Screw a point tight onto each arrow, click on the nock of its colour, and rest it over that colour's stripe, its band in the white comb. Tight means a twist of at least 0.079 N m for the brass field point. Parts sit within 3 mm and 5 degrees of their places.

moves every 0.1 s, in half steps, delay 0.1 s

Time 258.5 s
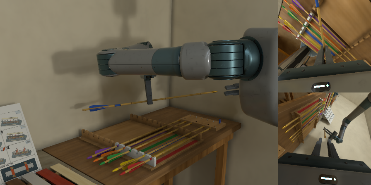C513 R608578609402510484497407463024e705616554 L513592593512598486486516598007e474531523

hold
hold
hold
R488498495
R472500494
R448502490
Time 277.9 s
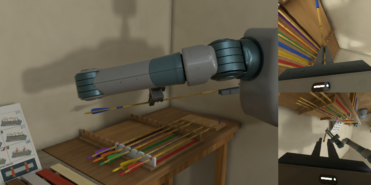C513 R603582612402513489511498401024e717610559 L515592596491570571474429566007e462545487

R520574573637488483500 L580536472428442467500e559490665
R523576573640482475500 L585534469424438464500
R523578573640476466500 L582530468429436464500
R524578575640472458500 L576524469437430467500
R524578575638468449500 L559518475451424473500
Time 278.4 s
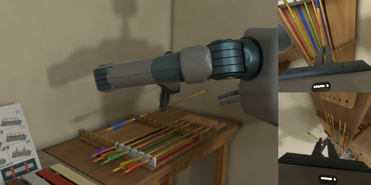C513 R606596626404528499521570432024e716609562 L528599592489595531437469572007e473544518

R525580577634466442500 L542512481467414478500
R526578579630462438500 L523508488484408486500
R528576580628460434500 L512502492494402492500e506502508
R528572580623456432500 L504500496498398496500e497484504
R527568578616454432500 L501498497500396500500
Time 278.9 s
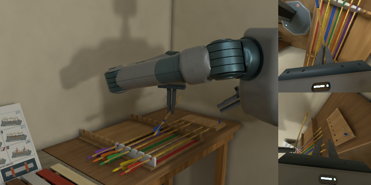C513 R612614644421557521561574530024e720602569 L538603588499600499402500521007e481548528

R525558568600456437500 L499498498500394500500
R520548555581462447500 L499498498500396500500
R513532536555472462500 L493500504500396500500
R507518519531484478500 L485502510500396500500
R504506507 L470508521502394499500e499510494
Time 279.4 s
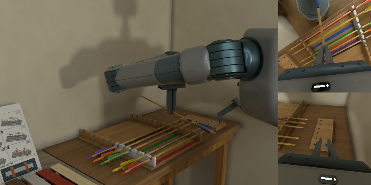C513 R617626657438566542562508578024e723597574 L538603588500600499414500450007e481548528

L452514535502394499500
R500498500502500499500 L438516546503396501500
R499498498 L432518552501400502500
L435516548501412502500
L446514540501430502500
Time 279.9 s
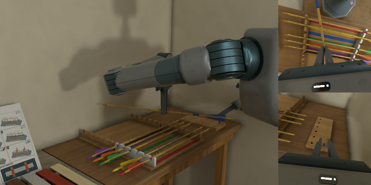C513 R617627659439566545559500581024e723597574 L529605595502600499471500404007e480550526

L462508528503452501500
L478504515503472501500
hold
hold
hold
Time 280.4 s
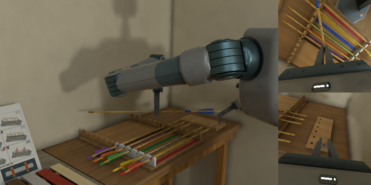C513 R617627659439566545559500581024e723597574 L522608602501600500505500400007e481552527

hold
R501506497
R499518498
R499536498
R499546498 L501498497498498501500
R501542497
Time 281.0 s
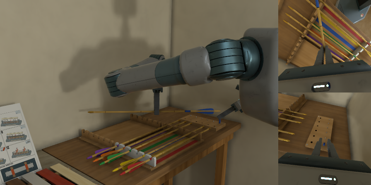C513 R617631659439566545559500581024e722597573 L521608602501600500506500400007e481552527

R502530499
R502516499 L501498497500500500500
R499504498500500500476
R501500497
hold
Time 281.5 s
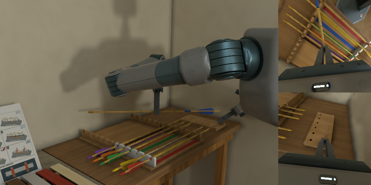C513 R617636659439566545559500580009e722599572 L522608602501600500506500400007e481552527

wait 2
R499496498
R499490498
R499472498
R500452496
R501440493497506504500
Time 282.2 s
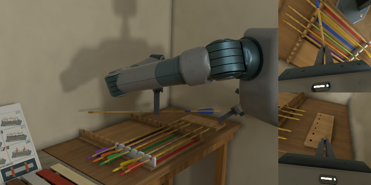C513 R617634659439566545559500580008e722599572 L522608602501600500506500400007e481552527

R502440486492512511500
R505446473478530529500
R509452455466548544500e493550436
R515450439450568561500e477578400
R519446426437582571500 L502498499
